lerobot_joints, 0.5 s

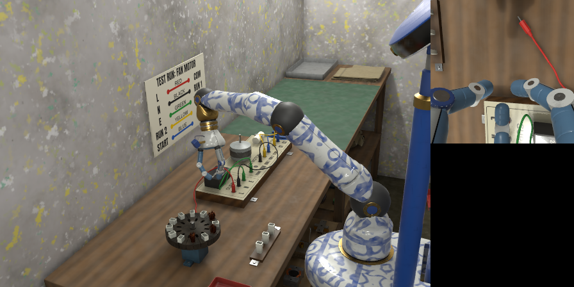R joints -16 40 -40 65 36 102 14, 549 15 146, -23 28 -93, 79 -51 -34, 24, tips 0 -21 147, 17 10 147, -17 10 147. Torso joints 404. Base. Camera -85 1209 866, 42 -81 -41, -90 -44 -6
{"j1.pos": -15.8, "j2.pos": 40.1, "j3.pos": -40.5, "j4.pos": 64.5, "j5.pos": 35.8, "j6.pos": 101.7, "j7.pos": 14.1, "grip.pos": 17, "thumb_x.pos": 0.0, "thumb_y.pos": -20.5, "thumb_z.pos": 146.7, "index_x.pos": 17.3, "index_y.pos": 9.9, "index_z.pos": 146.8, "middle_x.pos": -17.4, "middle_y.pos": 10.0, "middle_z.pos": 146.7, "t1.pos": 404.1, "forward.pos": 0.0, "left.pos": 0.0, "turn_left.pos": 0.0}

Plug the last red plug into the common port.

{"j1.pos": -2.1, "j2.pos": 58.9, "j3.pos": -25.1, "j4.pos": 44.9, "j5.pos": 49.9, "j6.pos": 112.2, "j7.pos": 42.8, "grip.pos": 17, "thumb_x.pos": 0.0, "thumb_y.pos": -20.5, "thumb_z.pos": 146.7, "index_x.pos": 18.0, "index_y.pos": 9.4, "index_z.pos": 146.6, "middle_x.pos": -17.2, "middle_y.pos": 9.9, "middle_z.pos": 146.6, "t1.pos": 403.9, "forward.pos": 0.0, "left.pos": 0.1, "turn_left.pos": 0.0}
